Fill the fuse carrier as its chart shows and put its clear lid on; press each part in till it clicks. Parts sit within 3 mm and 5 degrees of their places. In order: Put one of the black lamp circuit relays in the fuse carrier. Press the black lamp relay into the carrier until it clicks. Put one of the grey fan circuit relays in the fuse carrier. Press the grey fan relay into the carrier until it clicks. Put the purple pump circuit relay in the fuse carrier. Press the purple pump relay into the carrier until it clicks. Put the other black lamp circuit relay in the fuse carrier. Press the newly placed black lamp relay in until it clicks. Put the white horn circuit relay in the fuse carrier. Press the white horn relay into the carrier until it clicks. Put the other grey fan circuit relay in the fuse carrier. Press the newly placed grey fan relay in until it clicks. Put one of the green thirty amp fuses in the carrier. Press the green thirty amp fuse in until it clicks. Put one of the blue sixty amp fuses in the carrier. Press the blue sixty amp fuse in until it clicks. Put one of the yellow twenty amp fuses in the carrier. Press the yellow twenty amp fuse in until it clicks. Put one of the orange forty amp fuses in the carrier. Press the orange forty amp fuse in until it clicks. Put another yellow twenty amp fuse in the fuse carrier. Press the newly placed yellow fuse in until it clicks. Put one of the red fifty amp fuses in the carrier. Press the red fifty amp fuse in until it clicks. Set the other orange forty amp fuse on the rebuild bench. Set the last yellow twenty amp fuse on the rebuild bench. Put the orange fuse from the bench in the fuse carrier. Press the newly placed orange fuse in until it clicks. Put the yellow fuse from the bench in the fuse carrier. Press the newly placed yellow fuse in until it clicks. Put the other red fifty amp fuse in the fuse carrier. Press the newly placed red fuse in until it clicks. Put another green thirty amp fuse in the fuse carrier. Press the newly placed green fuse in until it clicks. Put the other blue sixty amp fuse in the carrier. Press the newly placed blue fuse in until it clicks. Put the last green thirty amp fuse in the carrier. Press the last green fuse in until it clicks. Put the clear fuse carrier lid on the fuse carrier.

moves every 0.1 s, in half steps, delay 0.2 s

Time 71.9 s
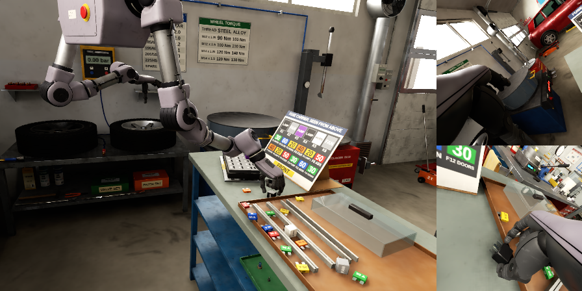C517 R559618494503600499591497459025t515519624i523574626m505544574r489540566l473538559e474541458 L417548614524588542437546438096t515512623i526395624m505394625r484394622l460398603e348537514

hold
Ri500498500
Rt500504500i500495500
Ri500495500
Rt500504500i500494500
Rt500503500i500494500
Rt500503500i500494500
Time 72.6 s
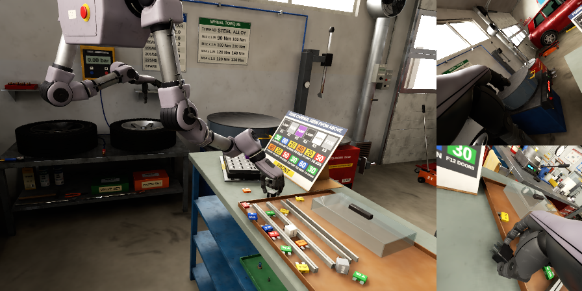C517 R559618494503600499591497459020t515522624i522569626m505544574r489540566l473538559e474541458 L417548614524588542437546438096t515512623i526395624m505394625r484394622l460398603e348537514

Rt500503500
Rt500505499i499494498
Rt502516496i499484494m500500497r500500498l500500498
Rt503526492i498475489r500500497
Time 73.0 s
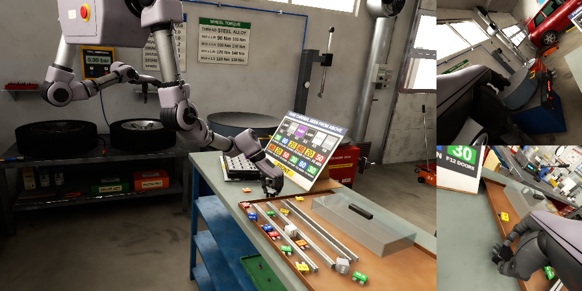C517 R559618494503600499591497459016t515524624i522565626m505544574r489540566l473538559e474541458 L417548614524588542437546438096t515512623i526395624m505394625r484394622l460398603e348537514

Rt504528491i498475489m500500497l500500497
Ri498474489m500500497r500500497
Rt506527491m500500497r500500497l500500498
R500494500m500500497l500500498
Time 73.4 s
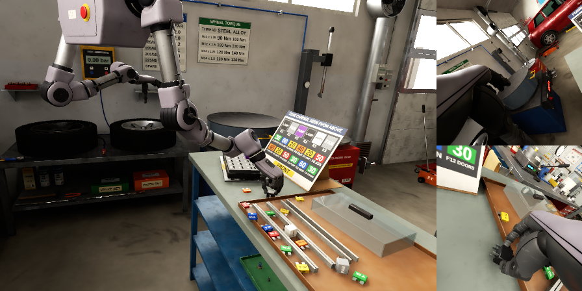C517 R559618494503600499591497459012t512526624i522563625m505544571r489540563l473538557e474541458 L417548614524588542437546438096t515512623i526395624m505394625r484394622l460398603e348537514

R500488500i498474488m500500497r500501497l500500498
R500480500
R500472500t508527491m500500497r500501497l500501498
R500460500
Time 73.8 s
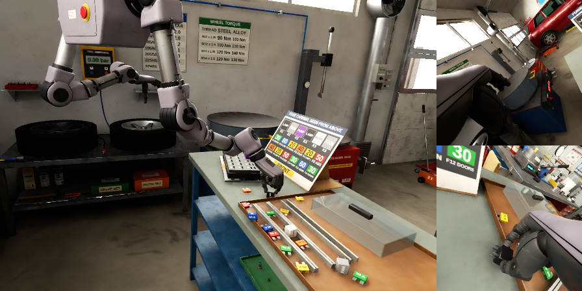C517 R559616494503600499591497459012t512526624i522562625m505544567r488541559l473538554e473541458 L417548614524588542437546438096t515512623i526395624m505394625r484394622l460398603e348537514

R500456498m500500497r500501498l500501498
R500468500
hold
Rt508527490m500501499r500501499l500501499
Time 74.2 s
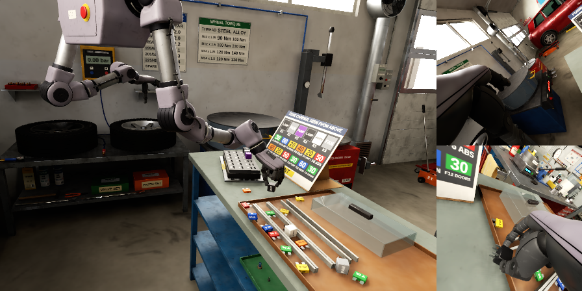C517 R559609494503600499591496459012t512526624i522562625m505544564r488542556l473539552e472541455 L417548614524588542437546438096t515512623i526395624m505394625r484394622l460398603e348537514

hold
R500500502500504500500
R499500510502518500500
R497502519502534502500
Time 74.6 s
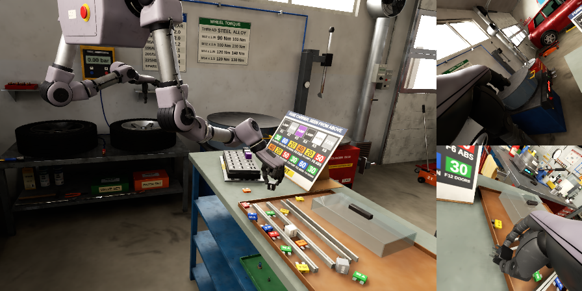C517 R559608494503600499591497459013t513526624i522563625m505545562r488543555l472540551e472541454 L417548614524588542437546438096t515512623i526395624m505394625r484394622l460398603e348537514

R494502529503550504500
R491502536501562504500
R488498540500570502500
R484496543498572502500
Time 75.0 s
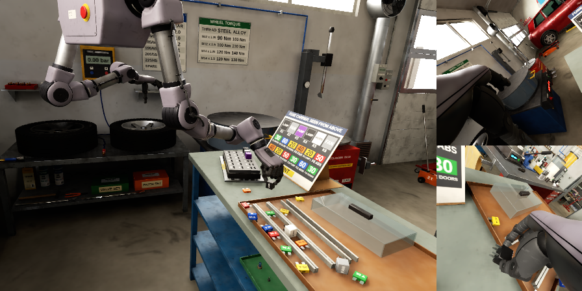C517 R558608498502600500577499436013t513526624i522563625m505545562r488543555l472540551e474541462 L417548614524588542437546438096t515512623i526395624m505394625r484394622l460398603e348537514

R482494543498572500500
R482494541496570501500t509527491l500501500
R481492537496564499500
R483494533496554499500
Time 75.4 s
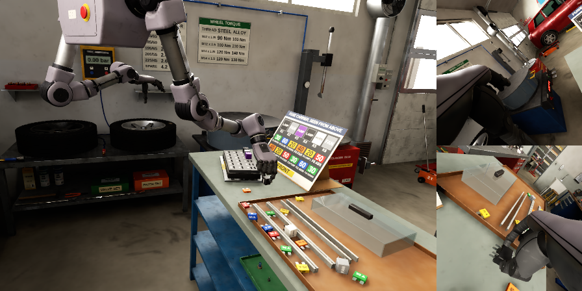C517 R554608506501600499537499407013t513526624i522563625m505545562r488543555l472540551e481538481 L417548614523588542437546438096t515512623i526395624m505394625r484394622l460398603e348537514

R489514520496534501500
R497538508
R498546498
R498542498t505528490
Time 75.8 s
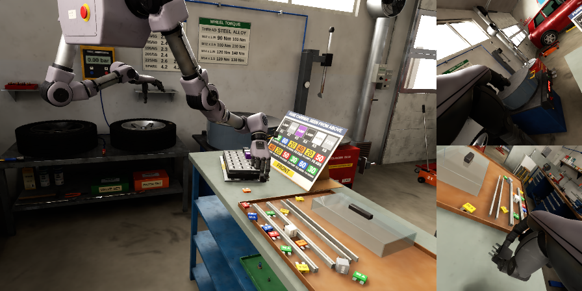C517 R552609512501600496506496400014t516526624i522563625m505545562r488543555l472541551e489531495 L417548614524588542437546438096t515512623i526395624m505394625r484394622l460398603e348537514

R500530502
R502518502
R502510500
hold
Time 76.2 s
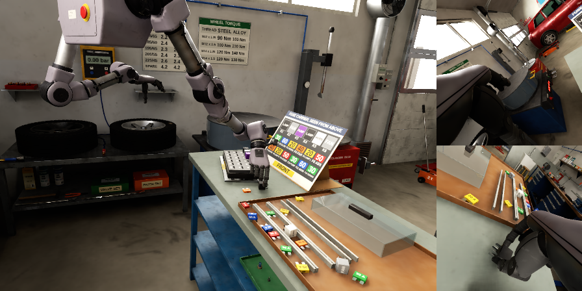C517 R552617512501600496506496400014t516526624i522563625m505545562r488543555l472541551e493525501 L417548614524588542437546438096t515512623i526395624m505394625r484394622l460398603e348537514

R500500500
hold
hold
Rt503521494i498480492
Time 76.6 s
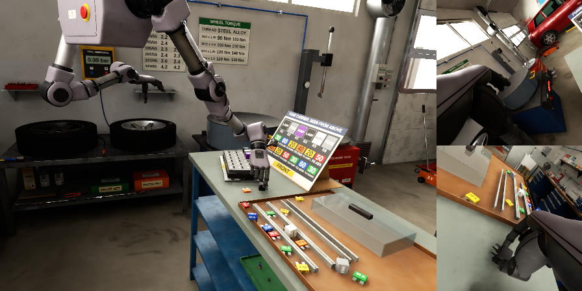C517 R552618511501600496506496400014t516526624i522563625m505545562r488543555l472541551e495524502 L417548614524588542437546438096t515512623i526395624m505394625r484394622l460398603e348537514

Rt501507499i499493498
Rt501500500i500501500
Rt501500500
Rt501500500i500501500
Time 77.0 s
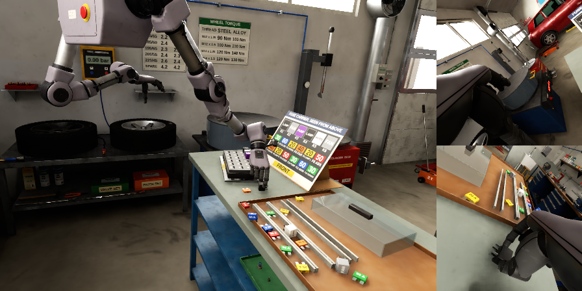C517 R551618511501600496506496400015t515524624i522563625m505545562r488543555l472541551e495524502 L417548614524588542437546438096t515512623i526395624m505394625r484394622l460398603e348537514

Rt500499500
Rt500497500i500502500
Rt500494500i501507500m500499503r500499503l500499502
Ri501509500m500499506r500497506l501498505
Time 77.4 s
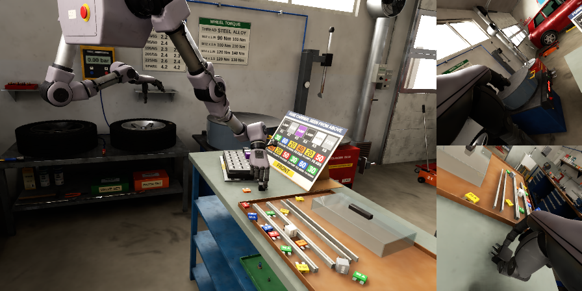C517 R551618511501600496506496400018t515523624i522565626m505545562r488543555l472541551e495524502 L417548614524588542437546438096t515512623i526395624m505394625r484394622l460398603e348537514

Rt500498500i501506500r500498507l501497506
Rm500500506r500498506l500498505
Rm500500506r500499505l500499504
R500498500
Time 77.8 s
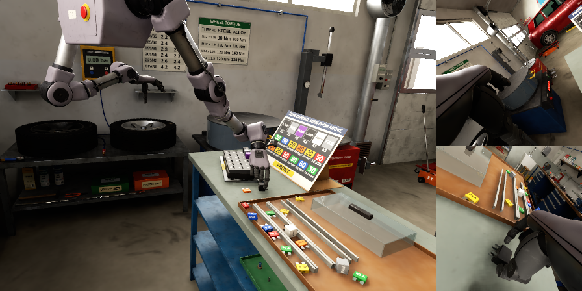C517 R551618511501600496506496400026t515518624i523574626m505544568r489541562l473538556e495524502 L417548614524588542437546438096t515512623i526395624m505394625r484394622l460398603e348537514

R500490502m500500503r500500502
R500480500
R500468500
R500460498500498500500
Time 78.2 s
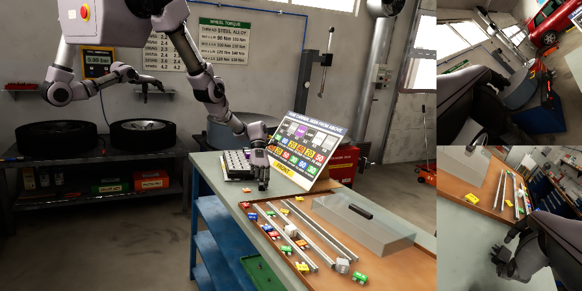C517 R552616512501600496506496400025t515519624i523574626m505544574r489540566l473537559e494525501 L417548614524588542437546438096t515512623i526395624m505394625r484394622l460398603e348537514

R502470500495484497500
R502486500491468493500
R498496500484454490500
R500494500482444488500
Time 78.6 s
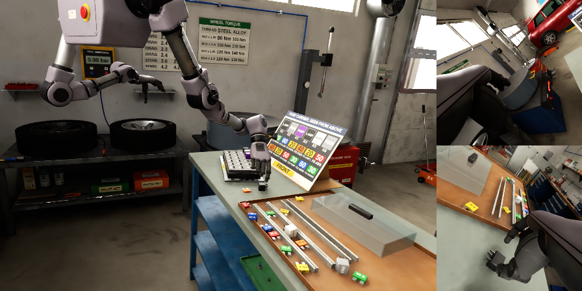C517 R552610511502600494513494401025t515519624i523574626m505544574r489540566l473537559e489530495 L417548614524588542437546438096t515512623i526395624m505394625r484394622l460398603e348537514

R500492498480438487500
R500492498478434487500
R498494498478434487500
R498494498476432487500
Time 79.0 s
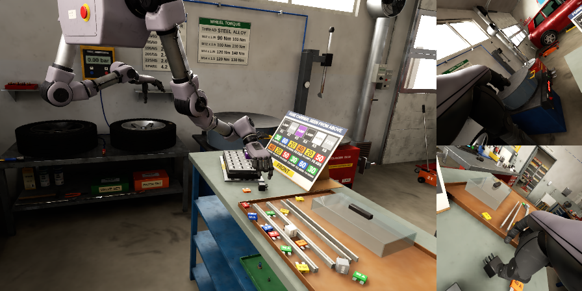C517 R552608511514598485549480415025t515519624i523574626m505544574r489540566l473537559e479535490 L417548614524588542437546438096t515512623i526395624m505394625r484394622l460398603e348537514

R496494499474432490500
R495496497474434490500
R495498497474434490500
R493500495472434490500
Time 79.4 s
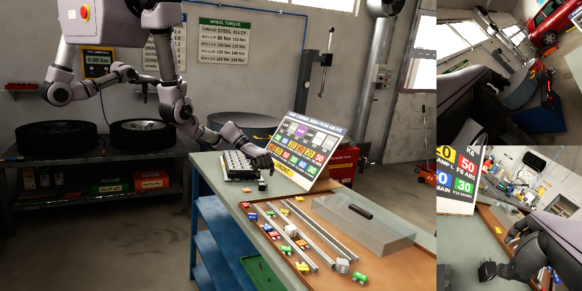C517 R552606511529593478579464451025t515519624i523574626m505544574r489540566l473537559e468540480 L417548614524588542437546438096t515512623i526395624m505394625r484394622l460398603e348537514

R493502497470434490500
R493504497471434492500
R495506495469436494500
R493510495469436494500
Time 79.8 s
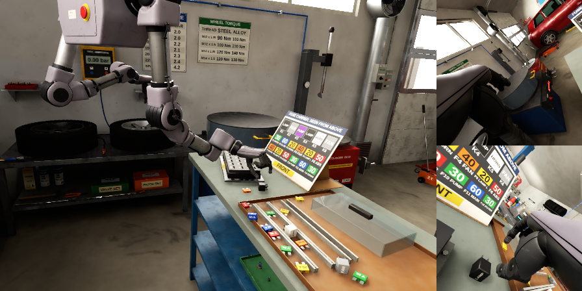C517 R552606510546586477588453499025t515519624i523574626m505544574r489540566l473537559e461543467 L417548614524588542437546438096t515512623i526395624m505394625r484394622l460398603e348537514

R493512497469436494500
R493514495467436495500
R495512495465438497500
R495514497465438499500
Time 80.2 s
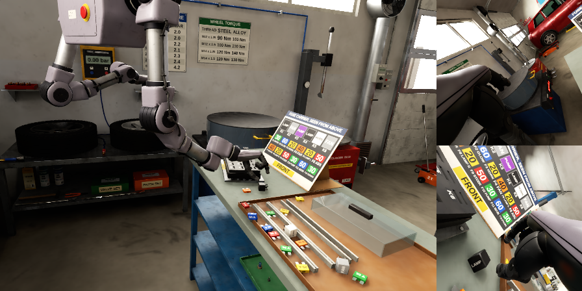C517 R551608509559579481576455547025t515519624i523574626m505544574r489540566l473537559e460542453 L417548614524588542437546438096t515512623i526395624m505394625r484394622l460398603e348537514

R495514497465440499500
R495512495465444499500
R495510497470452500500
R497510496476462501500
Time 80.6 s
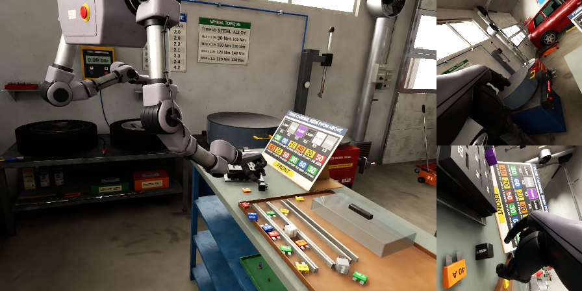C517 R550610509567573488547470583025t515519624i523574626m505544574r489540566l473537559e464540441 L417548614524588542437546438096t515512623i526395624m505394625r484394622l460398603e348537514

R500506498486478500500
R500502498494490501500
hold
hold
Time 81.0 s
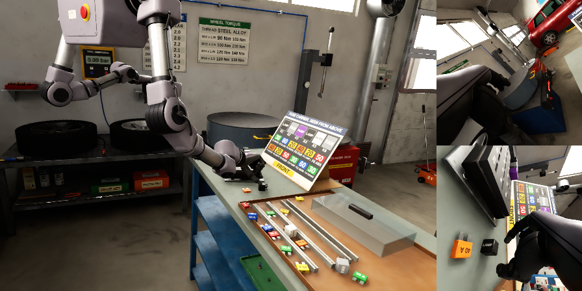C517 R550611509569572492527484595025t515519624i523574626m505544574r489540566l473537559e469538435 L417548614524588542437546438096t515512623i526395624m505394625r484394622l460398603e348537514

R500490474504504501500
R496480446506506501500
R492474418508508501500
R493470408508508501500
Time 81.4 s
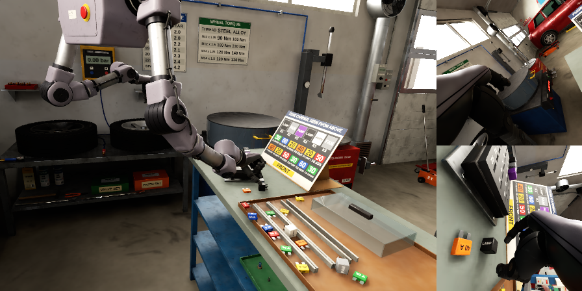C517 R549610506569572493528482594025t515519624i523574626m505544574r489540566l473537559e469537434 L417548614524588542437546438096t515512623i526395624m505394625r484394622l460398603e348537514

R491466398508510503500
R490464392508510503500
R488466393508510503500
R492468402507510503500
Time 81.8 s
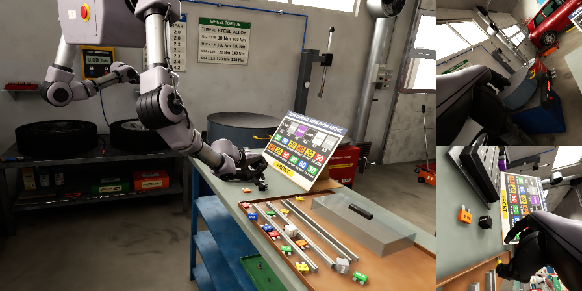C517 R547604487567574493534478591025t515519624i523574626m505544574r489540566l473537559e469529417 L417548614524588542437546438096t515512623i526395624m505394625r484394622l460398603e347537514

R494472416505508503500
R494478432502506502500
R496486460
R498496486500502500500
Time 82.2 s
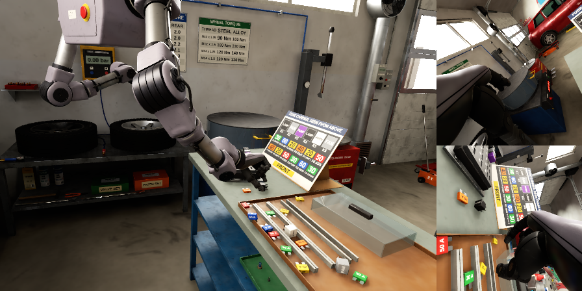C517 R545597468564576493540475588025t515519624i523574626m505544574r489540566l473537559e472515400 L417548614524588541437546438096t515512623i526395624m505394625r484394622l460398603e347537514

hold
hold
hold
hold
B501501504
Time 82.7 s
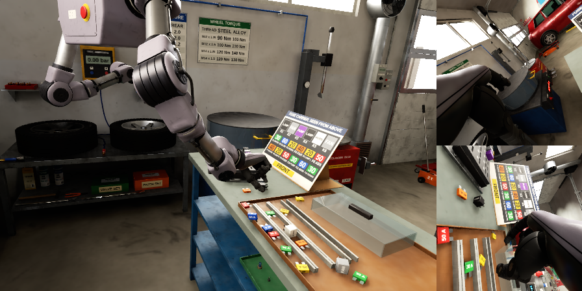C517 R545596464564576492541475588025t515519624i523574626m505544574r489540566l473537559e473511397 L417548614524588542437546438096t515512623i526395624m505394625r484394622l460398603e348537514

B504504514
B508508528
B512512543
B515516555
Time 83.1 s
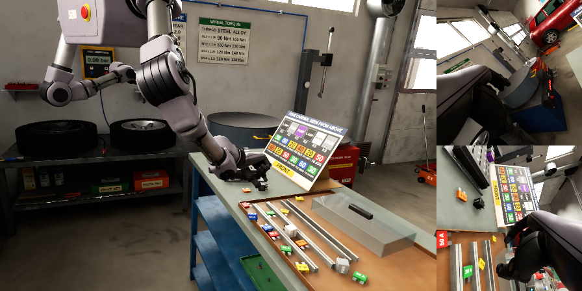C517 R546596468565576493539475589025t515519624i523574626m505544574r489540566l473537559e474511398 L414548615523588542438546436096t515512623i526395624m505394625r484394622l460398603e347537514

B518519566
B520522574
B520523577
B520524579
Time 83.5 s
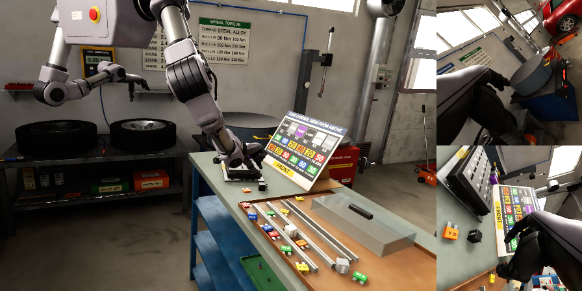C517 R546596500565576504524475594025t515519624i523574626m505544574r489540566l473537559e486511417 L392548624516588545449546427096t515512623i526395624m505394625r484394622l460398603e343537513

B519522574
B519520570
B516517559
B513513548
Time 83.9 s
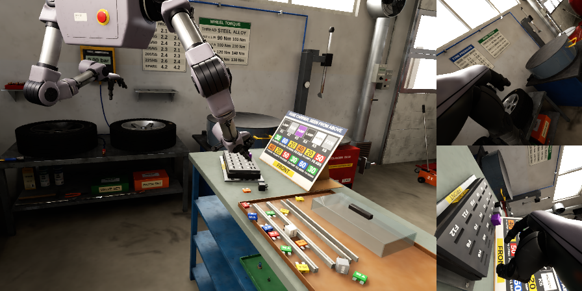C517 R537596542562576518503475597025t515519624i523574626m505544574r489540566l473537559e497511448 L361548629505588548466547418096t515512623i526395624m505394625r484394622l460398603e336537510

B509509534
B505505518
hold
hold
